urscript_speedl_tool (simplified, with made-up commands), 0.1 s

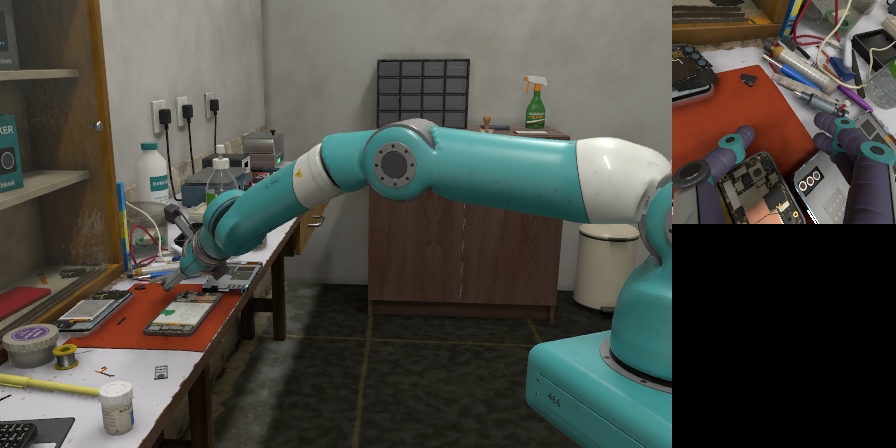R -252 333 980, -51 54 67, 57 -37 74, 48, tips 0 -32 122, 10 31 123, -10 31 123. Camera 369, 0 25 97, 100 1 0

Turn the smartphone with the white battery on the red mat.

speedl(in_tool([-0.027, -0.004, 0.008, 0.00, 0.00, 0.00]), a=5)
rq_move(138)
set_thumb([0.000, 0.000, 0.000])
set_index([0.000, 0.000, 0.000])
set_middle([0.000, 0.000, 0.000])
